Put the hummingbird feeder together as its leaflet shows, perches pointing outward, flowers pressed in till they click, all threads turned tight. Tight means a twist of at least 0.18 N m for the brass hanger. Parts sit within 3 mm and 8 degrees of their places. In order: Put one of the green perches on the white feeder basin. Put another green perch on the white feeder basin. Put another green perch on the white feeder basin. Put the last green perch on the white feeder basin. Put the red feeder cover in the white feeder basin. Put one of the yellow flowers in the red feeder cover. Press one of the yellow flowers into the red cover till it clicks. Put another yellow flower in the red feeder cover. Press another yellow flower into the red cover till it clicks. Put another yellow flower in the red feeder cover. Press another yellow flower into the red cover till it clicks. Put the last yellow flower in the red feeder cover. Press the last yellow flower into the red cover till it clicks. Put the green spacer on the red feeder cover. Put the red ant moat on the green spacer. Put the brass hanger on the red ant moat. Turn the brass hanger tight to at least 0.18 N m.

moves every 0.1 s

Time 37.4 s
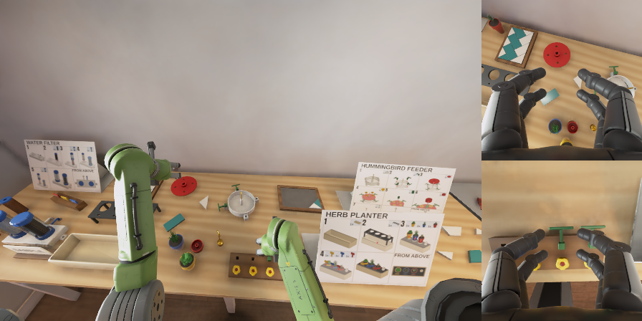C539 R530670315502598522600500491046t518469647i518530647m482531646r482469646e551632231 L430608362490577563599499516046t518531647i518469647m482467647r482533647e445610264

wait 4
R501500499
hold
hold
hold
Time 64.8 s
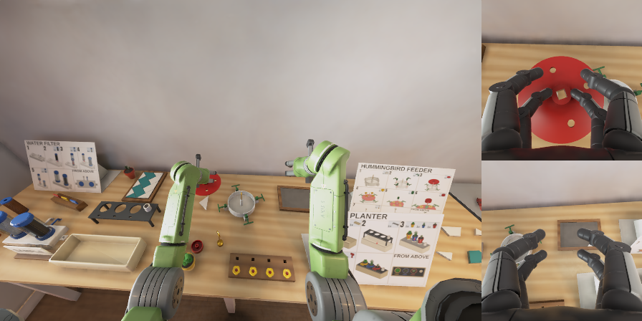C540 R559610365508577564599500488046t518469647i518530647m482533646r482467646e549613267 L460641388505574567600501492054t518535647i518465647m482478649r482522649e450620274

L544500470
L545500470
L545500469
L545500469499501500500
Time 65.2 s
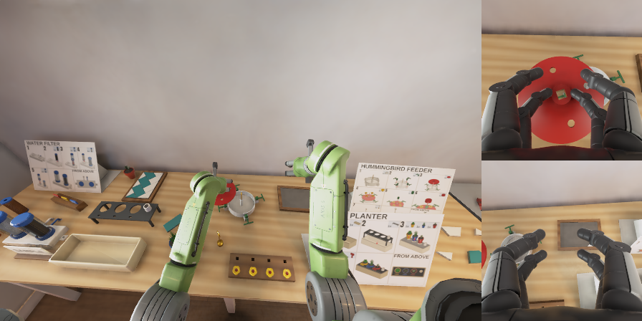C540 R559610365508577564599500488046t518469647i518530647m482533646r482467646e549613267 L479641374505574567600501492054t518535647i518465647m482478649r482522649e455622264

L545501469
L544504470
L539512473
L532517477
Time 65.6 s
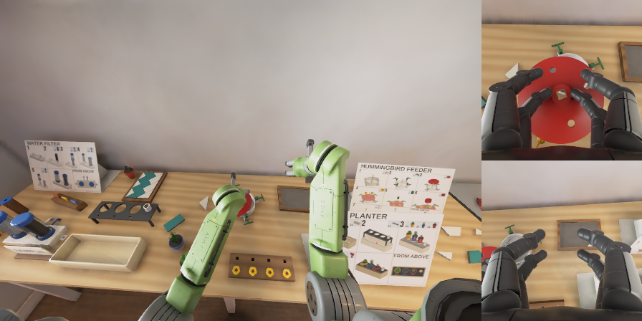C539 R559610365508577564599500488046t518469647i518530647m482533646r482467646e549613267 L496645362505574567600501491054t518535647i518465647m482478649r482522649e457623257

L521518484
L511515491
L504508496500501499500
L501503498
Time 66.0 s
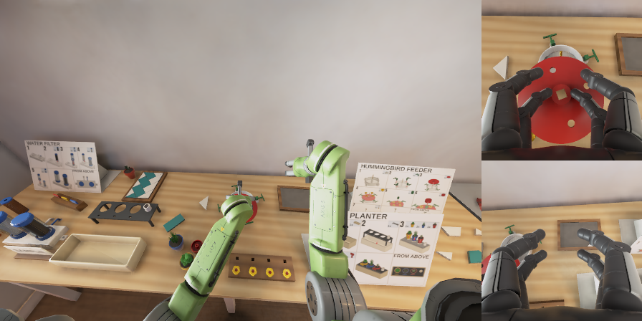C539 R559610365508577564599500488046t518469647i518530647m482533646r482467646e549613267 L501650359506575566600501491054t518535647i518465647m482478649r482522649e458625255

hold
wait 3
L499499499
hold
hold
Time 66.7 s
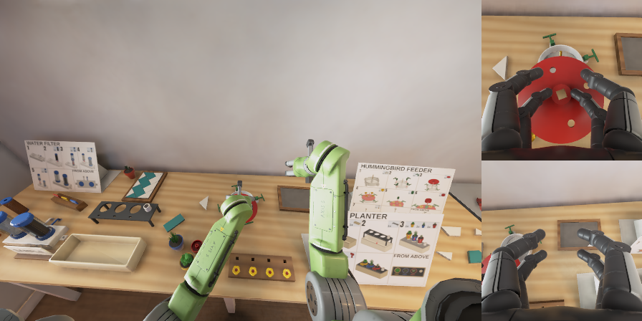C539 R559610365508577564599500488046t518469647i518530647m482533646r482468646e549613267 L501650359506575566600500490054t518535647i518465647m482478649r482522649e457625255

L499499499
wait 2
L500499506
L500498515
L500498527499500500500
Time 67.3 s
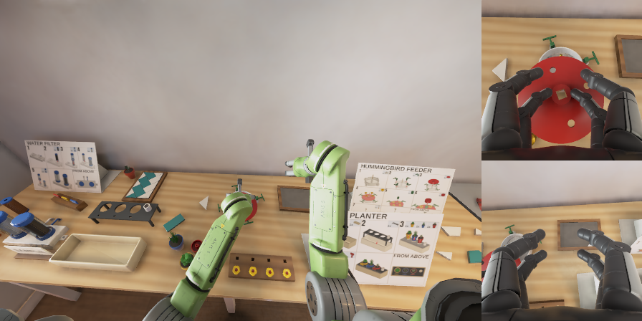C539 R559610365508576564599500488046t518469647i518530647m482533646r482468646e549613267 L501650363506575566600500490054t518535647i518465647m482478649r482522649e459625258

L501499537
L502499541
L501498539500501499500
L500498530
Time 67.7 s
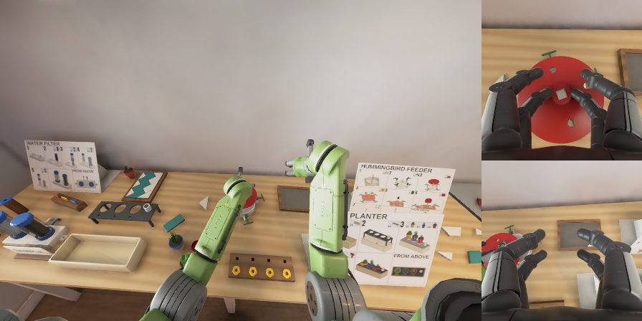C540 R559610365508577564599500488046t518469647i518530647m482533646r482467646e549613267 L502651379506576565600500490054t518535647i518465647m482478649r482522649e464621271

L500498518
L500498507
hold
hold
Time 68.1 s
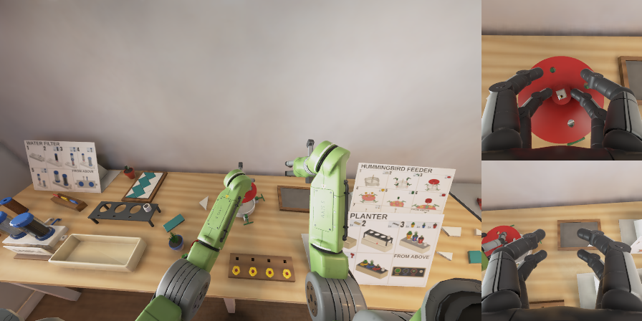C540 R559610365508576564599500488046t518469647i518530647m482533646r482467646e549613267 L502650385507576565599500490054t518535647i518465647m482478649r482522649e465620275

hold
L500504498500499500500
L500511498
L500518498
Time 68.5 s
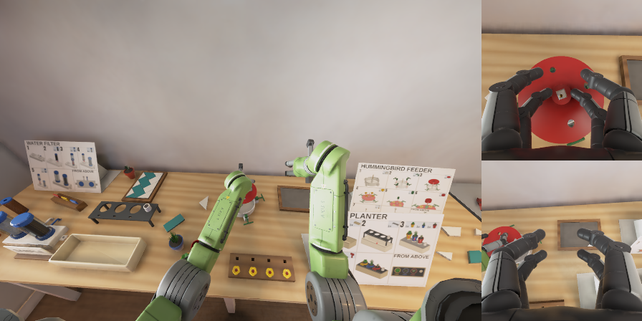C540 R559610365508577564599500488046t518469647i518530647m482533646r482467646e549613267 L502653384506576565600500490054t518535647i518465647m482478649r482522649e465620275

L499521498
L499523498
L499523498
L499518498
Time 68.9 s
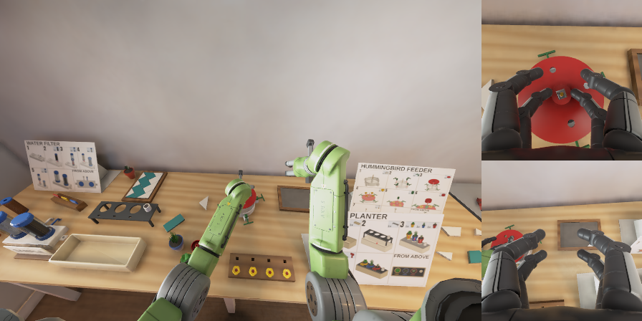C540 R559610365508577564599500488046t518469647i518530647m482533646r482468646e549613267 L502663384506576565600500491054t518535647i518465647m482478649r482522649e465623274

L499513499
L500506499
hold
hold
